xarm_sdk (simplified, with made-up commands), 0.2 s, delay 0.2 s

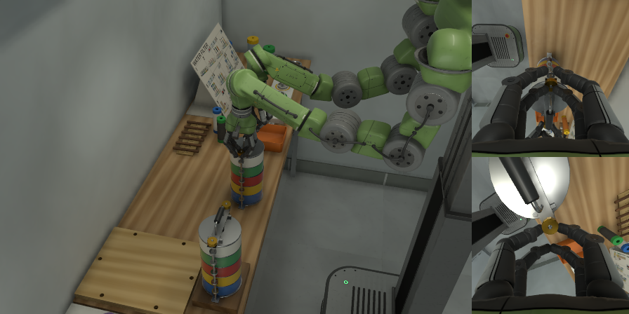R 558 -88 259, 0 -1 -100, 90 -44 1, 17, tips 17 -16 146, 18 17 146, -18 5 142, -18 -6 142. L 573 85 273, 2 -1 -100, 100 -1 2, 6, tips 18 11 147, 18 -11 147, -18 -10 146, -18 12 147. Base. Camera 293 1244 1224, 19 -75 -63, -97 -24 -1
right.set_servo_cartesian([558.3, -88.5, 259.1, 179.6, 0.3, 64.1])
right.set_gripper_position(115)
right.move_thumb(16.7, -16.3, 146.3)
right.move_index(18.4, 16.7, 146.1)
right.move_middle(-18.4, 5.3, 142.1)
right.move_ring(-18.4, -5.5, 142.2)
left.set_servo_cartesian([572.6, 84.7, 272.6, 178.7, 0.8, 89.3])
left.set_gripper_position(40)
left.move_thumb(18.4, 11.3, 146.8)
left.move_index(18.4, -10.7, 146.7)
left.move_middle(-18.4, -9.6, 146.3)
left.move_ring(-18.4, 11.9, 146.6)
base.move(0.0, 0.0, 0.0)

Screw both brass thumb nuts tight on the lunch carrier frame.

right.set_servo_cartesian([561.0, -86.2, 257.8, 179.9, -0.2, 63.6])
right.set_gripper_position(139)
right.move_thumb(16.7, -17.7, 146.5)
right.move_index(18.4, 17.9, 146.2)
right.move_middle(-18.4, 6.5, 142.3)
right.move_ring(-18.4, -6.8, 142.4)
left.set_servo_cartesian([570.6, 84.2, 252.9, 179.8, -0.1, 89.4])
left.set_gripper_position(42)
left.move_thumb(18.4, 11.4, 147.3)
left.move_index(18.4, -11.0, 146.9)
left.move_middle(-18.4, -33.4, 152.9)
left.move_ring(-18.4, 26.1, 151.2)
base.move(0.1, 0.1, 0.0)
